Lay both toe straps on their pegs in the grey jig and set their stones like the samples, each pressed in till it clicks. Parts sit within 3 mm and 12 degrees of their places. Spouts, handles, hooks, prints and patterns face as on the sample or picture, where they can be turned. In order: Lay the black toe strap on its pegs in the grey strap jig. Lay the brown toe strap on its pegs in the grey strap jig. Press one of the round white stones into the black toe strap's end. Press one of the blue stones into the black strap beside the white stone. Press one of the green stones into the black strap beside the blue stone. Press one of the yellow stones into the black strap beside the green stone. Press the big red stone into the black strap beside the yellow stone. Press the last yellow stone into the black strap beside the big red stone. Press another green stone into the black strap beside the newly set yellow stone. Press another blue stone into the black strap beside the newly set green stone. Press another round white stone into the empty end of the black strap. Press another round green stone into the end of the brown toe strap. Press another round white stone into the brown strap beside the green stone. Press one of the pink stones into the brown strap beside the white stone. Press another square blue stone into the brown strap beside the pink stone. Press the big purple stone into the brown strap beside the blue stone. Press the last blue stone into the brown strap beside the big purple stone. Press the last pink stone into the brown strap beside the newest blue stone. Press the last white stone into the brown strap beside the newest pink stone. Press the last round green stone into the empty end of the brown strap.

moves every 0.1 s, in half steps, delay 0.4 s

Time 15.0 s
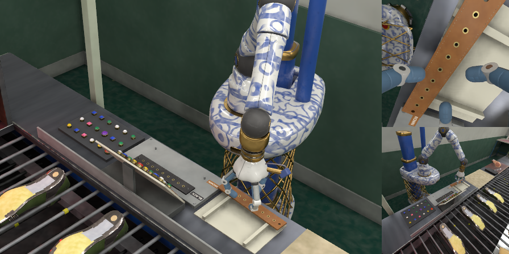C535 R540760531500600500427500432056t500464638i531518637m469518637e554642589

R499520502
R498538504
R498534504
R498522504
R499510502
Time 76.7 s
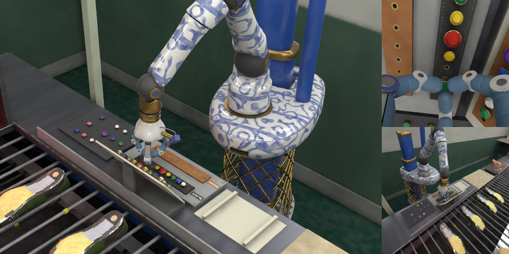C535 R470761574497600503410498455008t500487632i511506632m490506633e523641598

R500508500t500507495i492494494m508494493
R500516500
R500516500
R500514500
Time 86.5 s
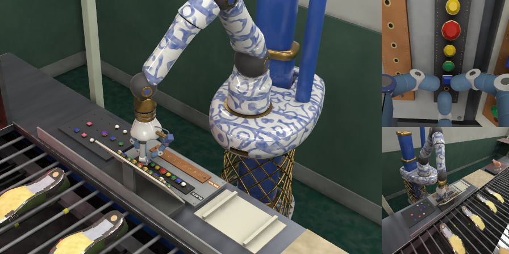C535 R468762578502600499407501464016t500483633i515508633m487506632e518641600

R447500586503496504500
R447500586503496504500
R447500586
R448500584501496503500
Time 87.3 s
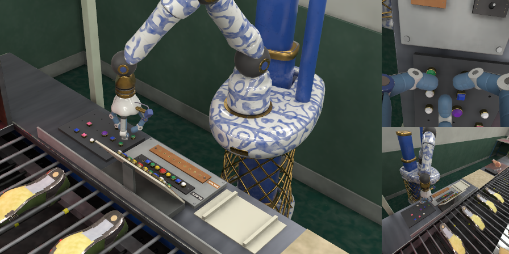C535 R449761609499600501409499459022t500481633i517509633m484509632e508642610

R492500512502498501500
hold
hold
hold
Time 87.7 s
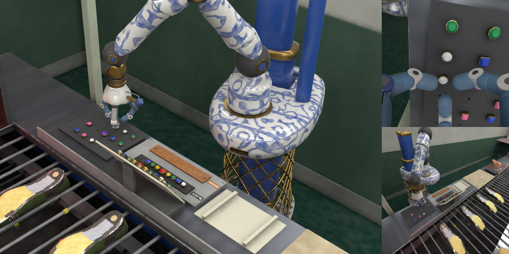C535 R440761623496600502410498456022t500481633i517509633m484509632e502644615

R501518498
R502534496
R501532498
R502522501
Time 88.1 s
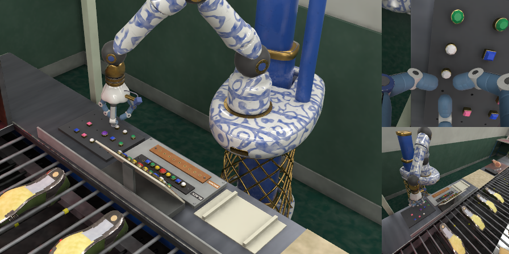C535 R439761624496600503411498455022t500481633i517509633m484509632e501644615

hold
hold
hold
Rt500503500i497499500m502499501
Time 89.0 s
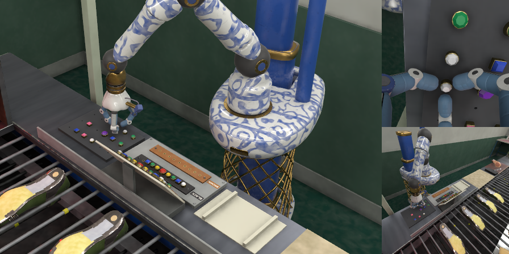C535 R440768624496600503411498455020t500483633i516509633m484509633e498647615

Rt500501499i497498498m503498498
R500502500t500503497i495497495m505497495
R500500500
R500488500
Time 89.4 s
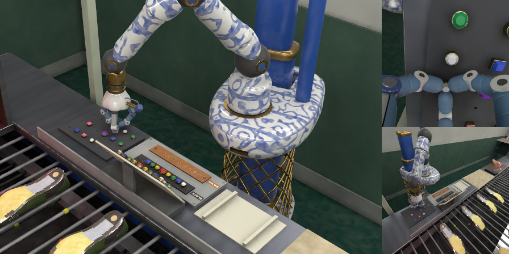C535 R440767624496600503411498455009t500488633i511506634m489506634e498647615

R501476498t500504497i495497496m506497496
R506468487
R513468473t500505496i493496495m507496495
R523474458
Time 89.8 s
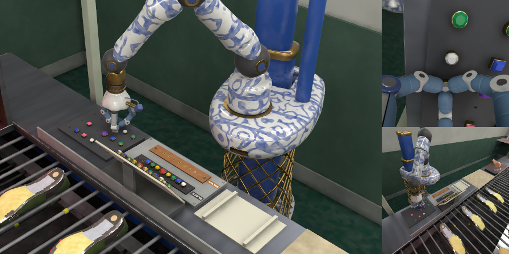C535 R440767624496600503411498455008t500488633i511506632m489506633e498647615

R531484444t500506496i492496495m508495494
R538492432499500497500
R543496425t500507495i491495493m509494493
R545498422
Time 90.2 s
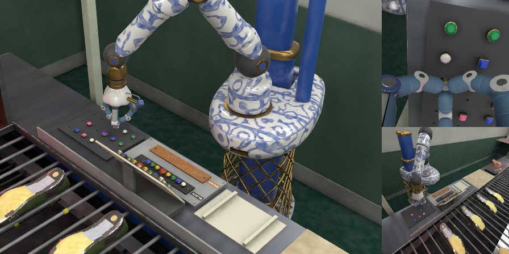C535 R442761620496600503411498455008t500488632i511506632m489506632e502644614

R545500420t500508494i490494492m511494491
R545502420498500499500
R544500423t500509493i488493491m512493490
R538504432
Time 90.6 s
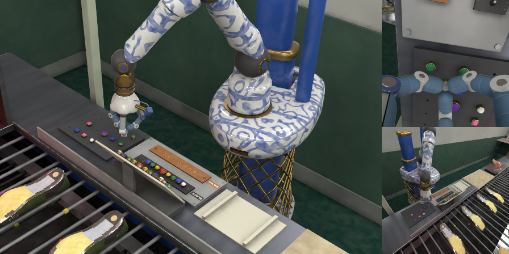C535 R450759605497600503410498455008t500488632i510506632m489506632e510641610

R532508442
R522508459499500497500
R514506476
R507504490
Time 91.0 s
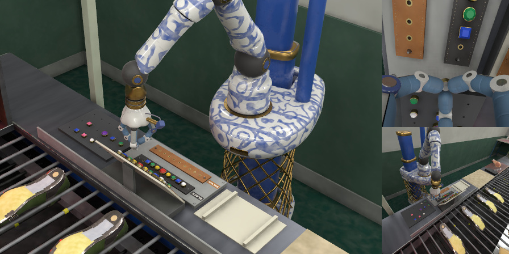C535 R460759588497600502410498456008t500488632i510506632m489506632e516640604

R502500496498500499500
hold
hold
R502508501
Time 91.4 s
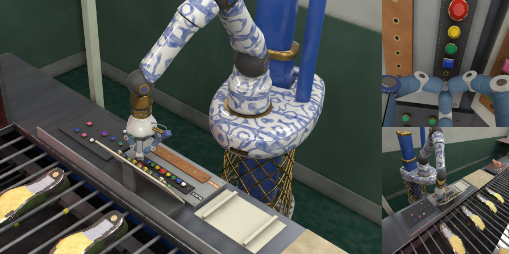C535 R464761580498600502410499456008t500488632i510506632m489506632e518641600

R502516501
R501516498
R501514498
R502518501
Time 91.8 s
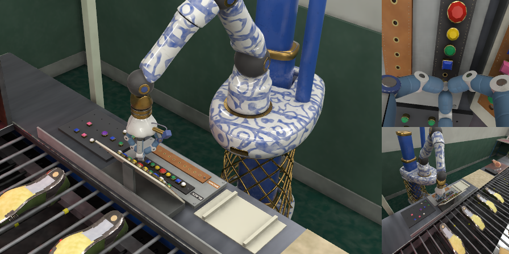C535 R464761580499600501410499456008t500488632i510506632m489506632e518641600

R501522503
R500516500
hold
hold
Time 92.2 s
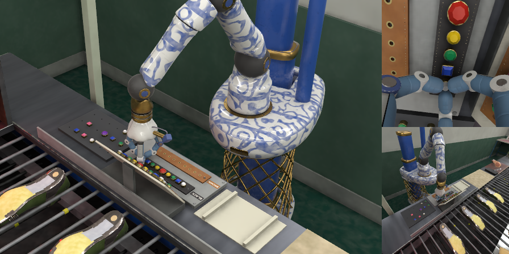C535 R464765579499600501410499456008t500488632i510506632m489506632e517643599

R501504503t500507496i490494493m510494493
R503496504t500502499i496498498m504498498
R504486506t500499500i501500500m499500500
R505476509t500498500i501501500m499501500
R499478520501502503500t500497500i502501500m498501500
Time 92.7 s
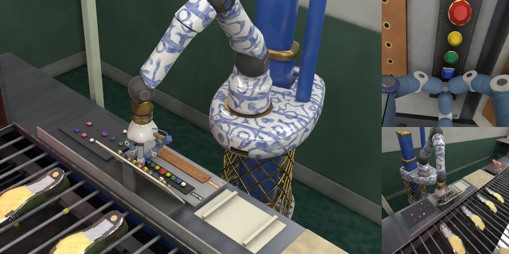C535 R464766579498600501410499456008t500488631i511506631m489506631e516643598

R491486529501506503500t500494500i505503500m495503500
R482494547504508502500t500495501i505503501m495503501
R476496564504508502500t500496501
R469498578503508504500t500498501
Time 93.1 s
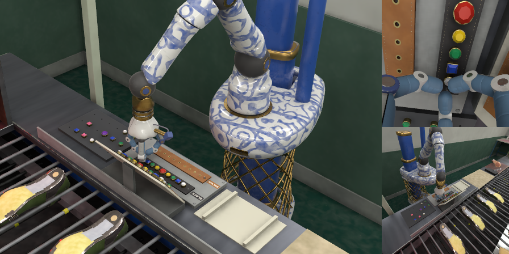C535 R465762581498600501410499456010t500487631i511506632m489506632e518642600

R468498585503508504500
R471500579503508504500e485500517
R475500566503508504500
R483500545503508504500
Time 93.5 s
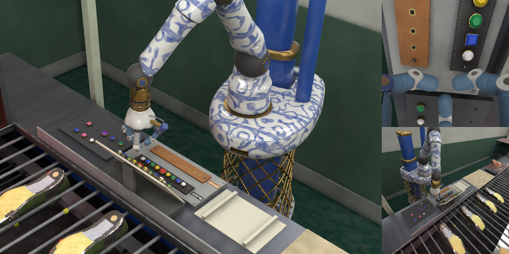C535 R461761592497600503408498461020t500482632i516509632m484509632e517640604

R491500529504508502500
R496500513502506501500
hold
hold
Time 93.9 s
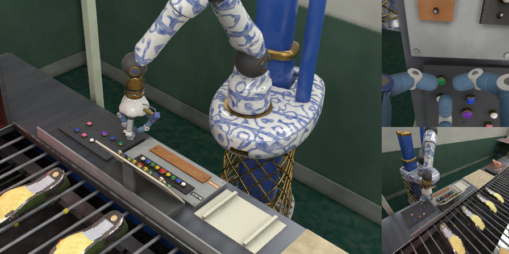C535 R455761608494600505406496467021t500481632i516509632m484509633e514640608

hold
R501518498
R501536498
R499534497
R501522498
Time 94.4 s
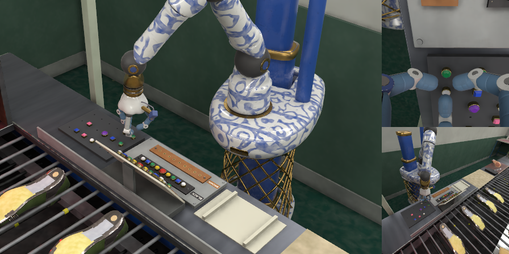C535 R454761611494600506405496470021t500481632i516509632m484509633e513640609

R502510501
hold
hold
Rt500503500i498499500m502499500
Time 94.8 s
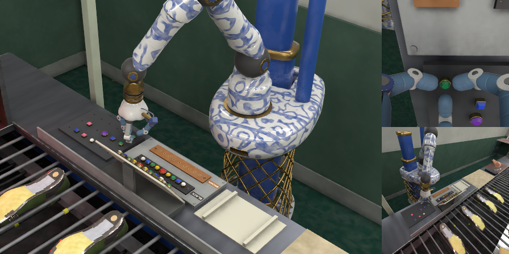C535 R454767610494600506405496470021t500481632i516509632m484509633e510642607

Rt500506500i496498500m504498500
hold
Rt500504500i496498500m504497500
Rt500504500i496497500m504497500
Rt500504500i496497500m504497500
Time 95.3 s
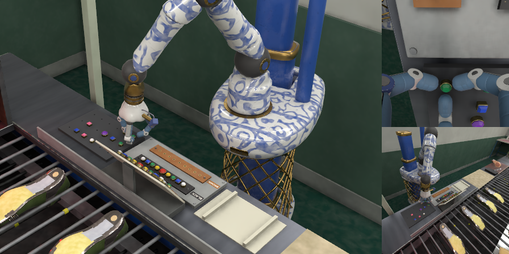C535 R454768610494600506405496470020t500482633i516509633m484509633e509643607

Rt500500499i498499499m502499499
Rt500502497i495498496m505498496
R500500500
R500488500i496498497m504498497
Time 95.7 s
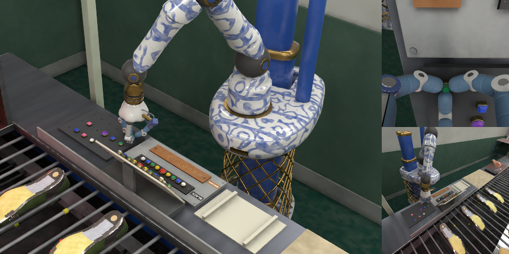C535 R454768610494600506405496470009t500488633i511507633m488506633e509643607

R501476498t500503498i496497497
R509468491t500504498i495496496m505497496
R523468480m505496496
R542474465t500505497i494495495m506496495
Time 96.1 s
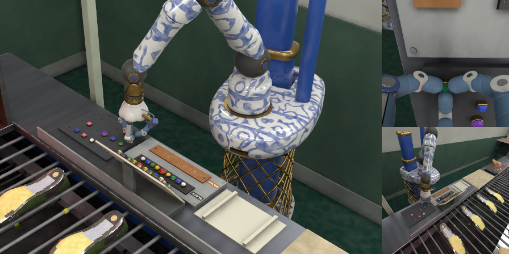C535 R454767610494600506405496470009t500488632i511507632m489506632e509643607

R557482452499500497500
R567490439t500506496i492495494m507496495
R574496434t500507495m508495494
R580500430498500499500i491494493
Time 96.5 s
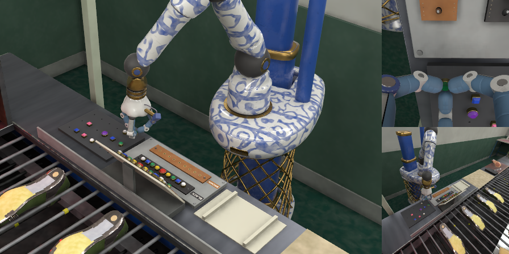C535 R457761607494600506405496470008t500487632i511506632m489506632e514639608

R580500430t500508495i490494492m509494493
R580500432
R580500432497500496500t500509494i489493491m510494492
R580500430i488492490m511493491
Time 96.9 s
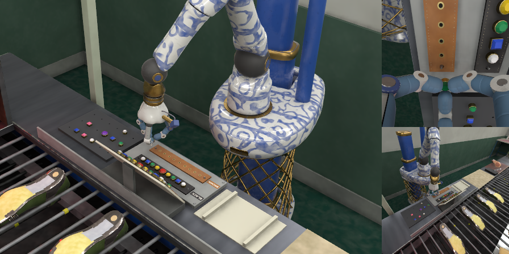C535 R472759594495600505405496470008t500488632i511506632m489506632e525636607

R580500432
R572504439
R558508448497500496500
R542510465
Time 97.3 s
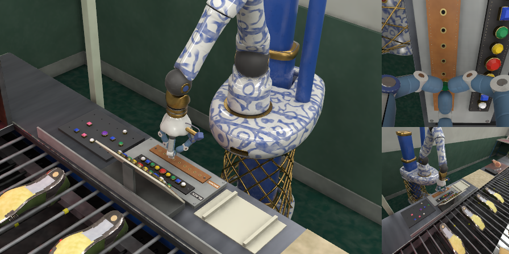C535 R490760579496600504405497470008t500488632i511506632m489506632e534634605

R527508477t500510493
R512504488
hold
hold
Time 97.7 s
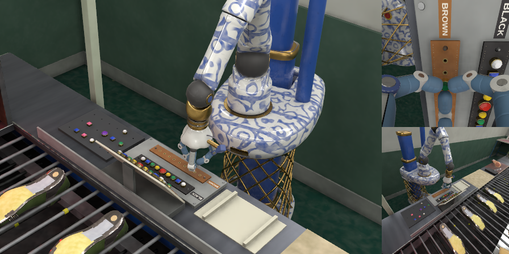C535 R504761566497600503405498470008t500488632i511506632m489506632e541635602

R500498500498500499500
hold
R499500502
R500508500
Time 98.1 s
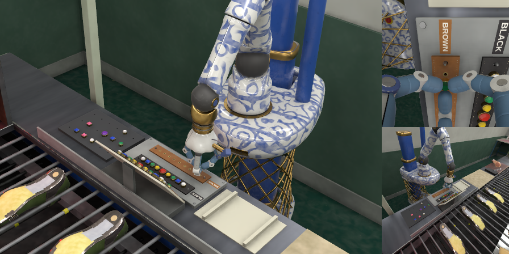C535 R507762564497600503405498470008t500488632i511506632m489506632e542636600

R502514496
R502516496
R500514500
R501518503
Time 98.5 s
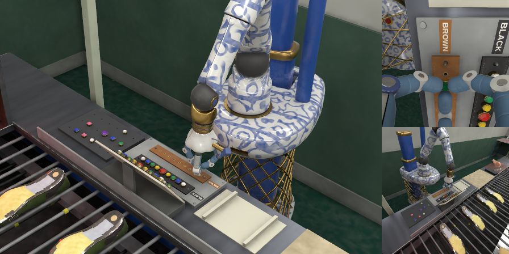C535 R507762564498600502405498470008t500488632i511506632m489506632e542636601

R502520501
R500516500
hold
Ri488492491m513493491
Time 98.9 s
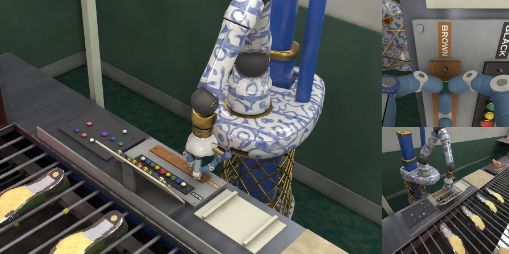C535 R507765564498600502405498470008t500488632i511506632m489506632e541637598

hold
Rt500507496i490494493m511494493
R500504500t500503499i496497498m504498498
R500496500t500499500i500500501m499500500
R500486500i501501500
R497476501t500497500i502501500m498501500
R489478510t500495500i505503500m495503500
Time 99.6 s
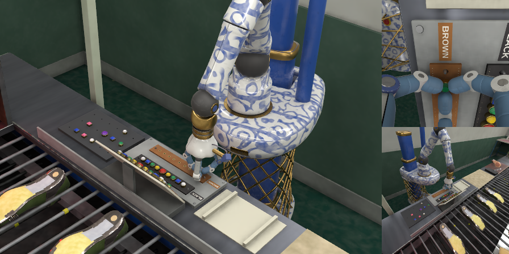C535 R507766564498600502405498470009t500488631i511507631m489506631e541638597

R477484520t500495501m496503501
R459490534t500496501i504502501
R445494549502500501500m498502501
R434498559
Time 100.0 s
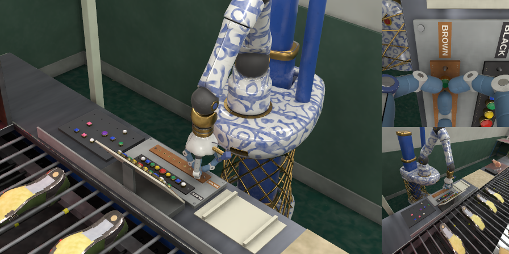C535 R507764564498600502405498470011t500487631i511507632m488506632e541637599

R424498565
R420500568
R420500568
R422500569e461506503
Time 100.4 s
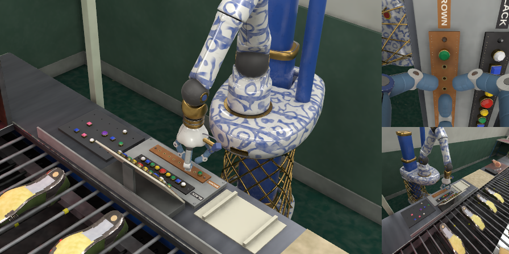C535 R501761569498600502405498470020t500482632i516509632m484509632e538635603

R422500569502500501500
R422502569
R420500568
R420500568
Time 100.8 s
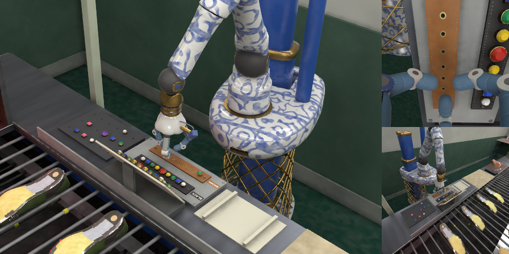C535 R482761585497600502405498470022t500481632i516510633m483510633e529635606

R422500569
R430502562
R442500552
R458500535
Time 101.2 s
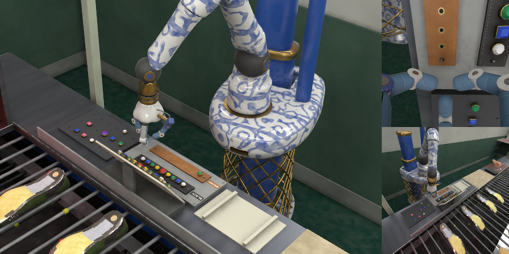C535 R465761601497600503405498470022t500481633i516510633m483510633e519637608

R473500523
R487500509
hold
hold
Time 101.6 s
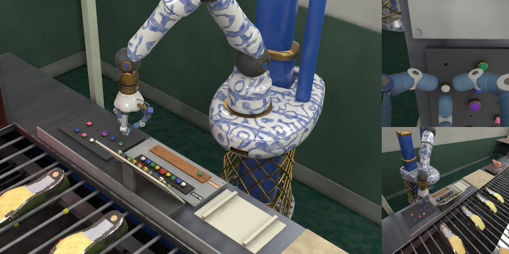C535 R450761614497600503405498470022t500481633i516510633m483510633e509641611

hold
R502518501
R504534500
R502532501
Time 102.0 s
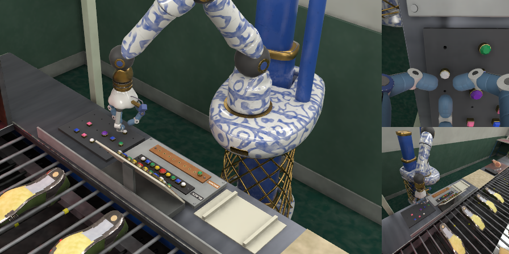C535 R446761617497600503405498469022t500481633i516510633m483510633e506642611

R500522500
hold
R500502500
hold
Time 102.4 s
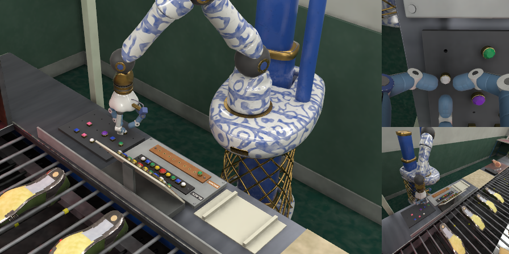C535 R447765617497600503405498470022t500481633i516510633m483510633e504644611

hold
Rt500503500i498498500m502498500
R500500500t500506500i496497500m504497500
hold
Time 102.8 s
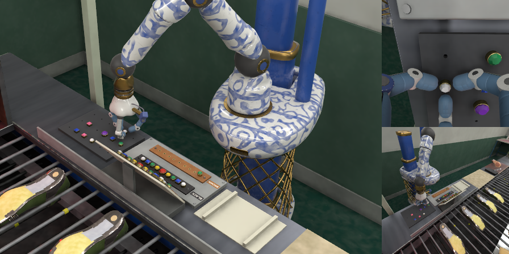C535 R447768617497600503405498470022t500481633i516510633m483510633e502645610

Rt500504500i495498500m505498500
Rt500504500i495498500m505498500
Rt500504500i495498500m505498500
Rt500500499i499499499m501499499
Rt500502498i495497496m505497496
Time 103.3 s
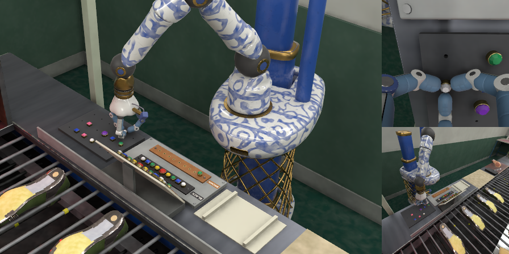C535 R447768617496600503405498470014t500486633i513507633m486508633e502645610

R500500500t500502497
R500488500t500504498i494497496
R501474498m506497497
R511466490t500505497i494496496m506497496
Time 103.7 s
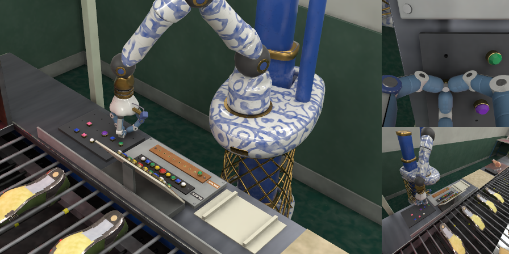C535 R447768617496600503405498470009t500488633i511506634m489507634e503645610

R524468478i493495496m507496496
R539474465t500506497i492495495m507495495
R553484455t500506496i491495494m508495494
R563492444t500507495i491494492m509495493
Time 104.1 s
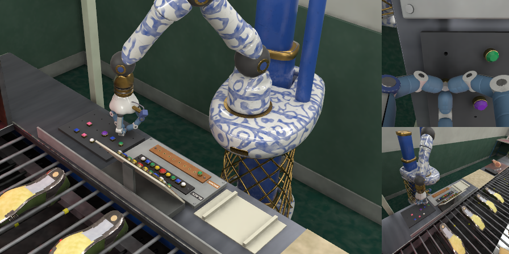C535 R447765617496600503405498470008t500488633i510506633m489506633e504643611

R570496438
R573498437t500508494i490493491m510494492
R573498436499500497500
R573500436t500509494i488492490m512493491
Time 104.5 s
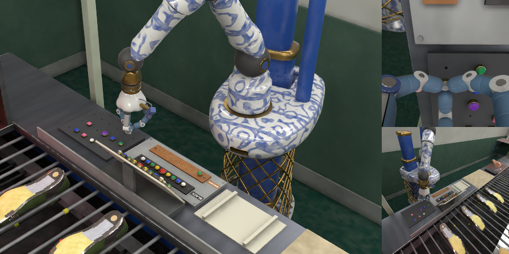C535 R455760610496600503405497470008t500488633i510506633m489506633e513639610

R573500436
R573500436498500499500t500510493i487492489m513492490
R573498436
R573500437
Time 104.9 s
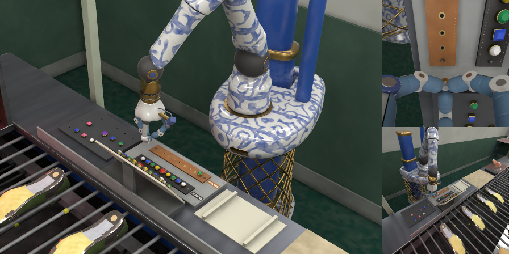C535 R470759596497600503405498470008t500488633i510506633m489506633e524636608

R573500437
R565504445
R553508455497500496500
R535510468
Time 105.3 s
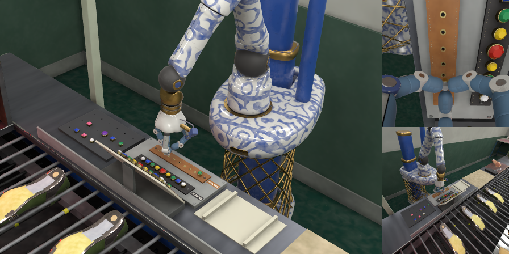C535 R486759582497600503405498470008t500488633i510506633m489506633e532634606

R523508480
R511504490
R504500497
hold
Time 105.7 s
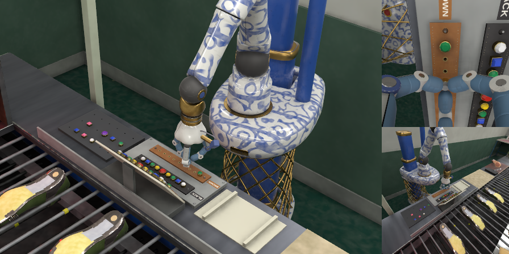C535 R500760570498600502405499470008t500488633i510506633m489506633e538634603

hold
R500508500
R500516500t500511492i487491488
R500516500
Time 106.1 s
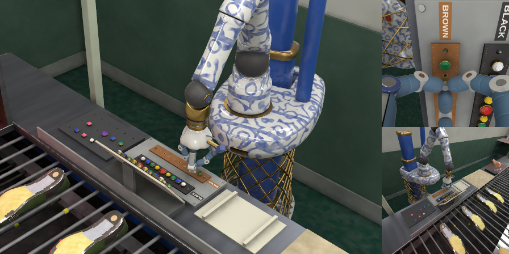C535 R503761567499600502405499470008t500488633i510506633m489506633e539635602

R499514502
R499518502
R500522500
R500516500
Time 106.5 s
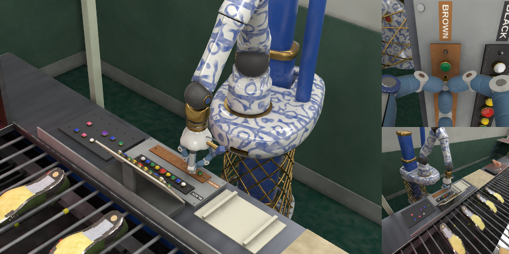C535 R503763567499600502405499470008t500488633i510506633m489506633e539636600

Ri486492489m514492489
hold
hold
R500504500t500505497i493496495m507496495
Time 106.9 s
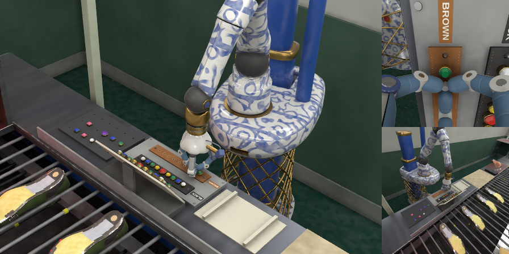C535 R503766567499600501405499470008t500488632i511506632m489506633e537637598

R500496500t500500501i499500500m501500500
R500486500t500499500i501500500m499500500
R497476501t500498500i502501500m498501500
R487476509t500497499i503501500
R471482519t500494500i506503500m494503500
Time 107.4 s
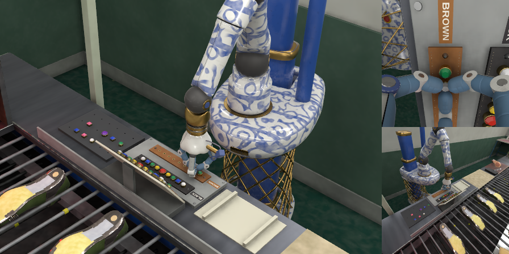C535 R503766567499600501405499470008t500488632i511506632m489506632e537637598

R453488533m495503500
R437494543
R424498552502500501500e471504504
R415500557t500499500e466508501
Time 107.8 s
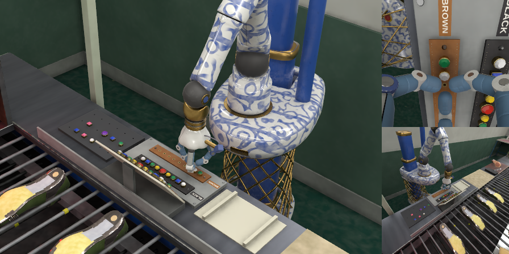C535 R501762569499600501405499470013t500485632i513507632m488507632e538635601

R413500560e459508502
R410500561
R411500559
R413502560
